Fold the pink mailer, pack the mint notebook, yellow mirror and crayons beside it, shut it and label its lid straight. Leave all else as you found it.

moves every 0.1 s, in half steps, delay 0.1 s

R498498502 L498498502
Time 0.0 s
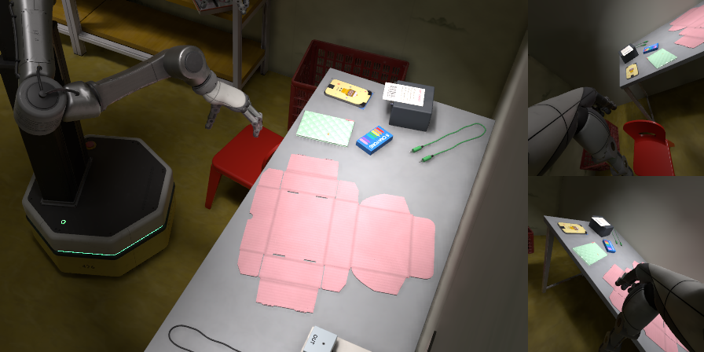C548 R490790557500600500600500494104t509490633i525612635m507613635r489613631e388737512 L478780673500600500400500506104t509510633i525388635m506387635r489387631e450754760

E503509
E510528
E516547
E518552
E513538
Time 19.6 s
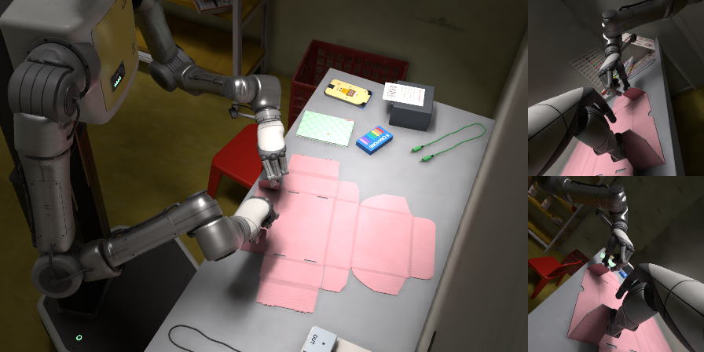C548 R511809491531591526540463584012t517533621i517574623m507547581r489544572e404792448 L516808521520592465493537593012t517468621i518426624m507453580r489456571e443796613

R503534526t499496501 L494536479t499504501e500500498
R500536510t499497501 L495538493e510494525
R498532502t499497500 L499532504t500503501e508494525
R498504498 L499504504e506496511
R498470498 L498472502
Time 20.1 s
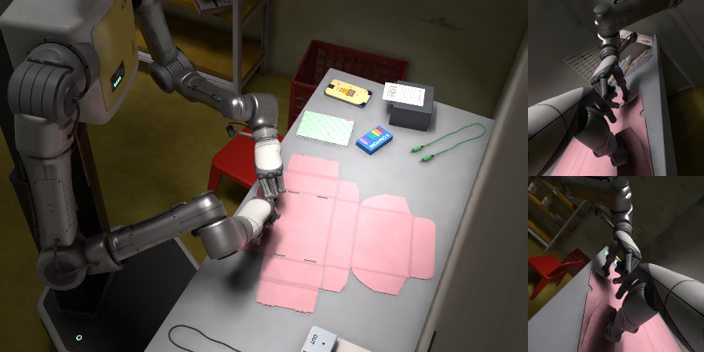C548 R512817495531591526540462584016t516528622i517574623m507547581r489544572e403793452 L516817517520591465493537593016t516472622i518426624m507453580r489456571e444795616

R498454498 L498454502t500501500
R499448496 L501448504
R507434482 L515434514
R520426466498500500500t500501500e543486466 L531426527502500500500t500499500e550488509
R541450444494500503500e559482457 L558450538506500501500e566480517
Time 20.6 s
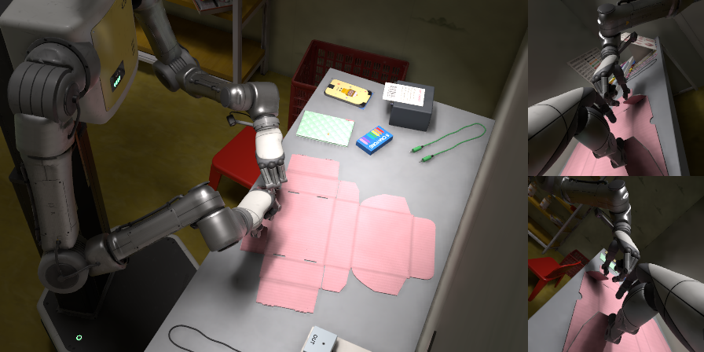C548 R513803492532591526540463584018t516527622i517574623m507547581r489544572e409791446 L518803519521591465493537593018t516474623i518426624m507453580r489456571e451793617

R558480429493500505500e569474453 L581480546509500503500e577472523
R571498420491500506500e573468452 L595498552511500502500e580466526
R573504418489500504500e573466456 L597502552512500500500e577464523
R571508420489500504500e573466463 L596508550512500500500e574462515
R568514427489500504500 L593514544512500500500
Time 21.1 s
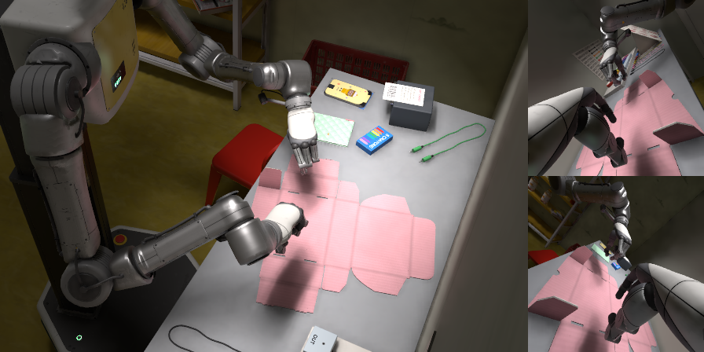C548 R530800472528594518541471586017t516527622i517574623m507547581r489544572e427783434 L541800531519594474493528596017t516473623i518426624m507453580r489456571e470785623

R570530439489500504500 L589530533512498500500
R572548451487502504500 L583546522512498500500
R569558463487502504500 L577558511510500500500
R561558475489500504500 L566558505510500500500
R540540485492500501500 L543542502508500499500
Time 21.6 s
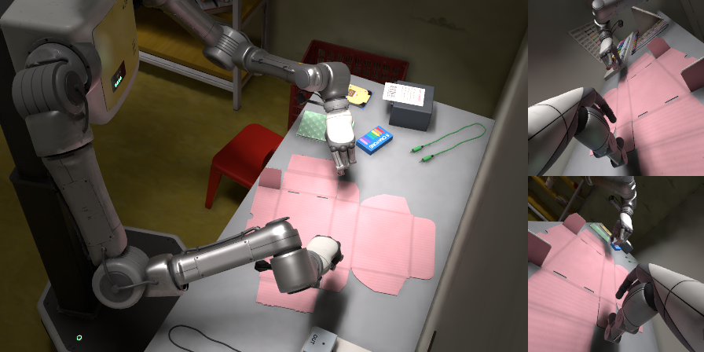C548 R549812458523597509542482589017t516527622i517574623m507547581r489544572e445776433 L564811538518597483493518598017t516473623i518426624m507453580r489456571e485777619

R519520495 L521520502
hold
R496500503 L496500501
hold
hold
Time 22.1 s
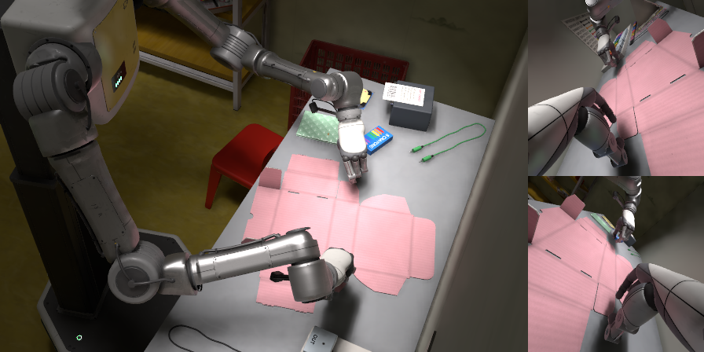C548 R553816456522597507542484589017t516527622i517574623m507547581r489544572e447775434 L568816538519597486493516598017t516473623i518426624m507453580r489456571e487776618

hold
hold
hold
L498498500
hold
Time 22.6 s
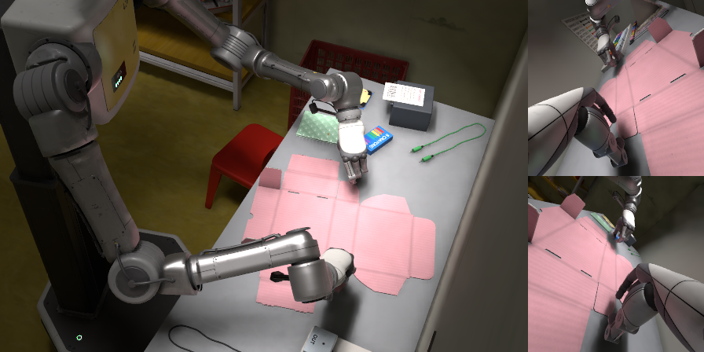C548 R553816456522597507542484589017t516527622i517574623m507547581r489544572e447775434 L568816538519597486493516598017t516473623i518426624m507453580r489456571e487776617

hold
L498498500
hold
R498512502 L498512498
R499536504 L499538492
R499542506500502500500 L498542490
